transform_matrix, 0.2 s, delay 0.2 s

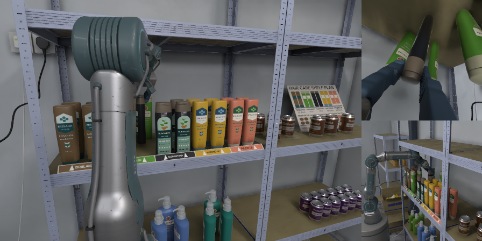R 607 -80 1226, 66 17 -74, -26 97 -1, 39. Base. Camera -294 -22 1333, 93 -28 -22, -29 -96 1
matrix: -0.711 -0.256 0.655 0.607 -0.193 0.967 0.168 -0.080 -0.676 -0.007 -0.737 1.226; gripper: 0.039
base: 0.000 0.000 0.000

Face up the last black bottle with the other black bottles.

matrix: -0.733 0.050 0.678 0.600 0.034 0.999 -0.037 -0.088 -0.679 -0.004 -0.734 1.227; gripper: 0.000
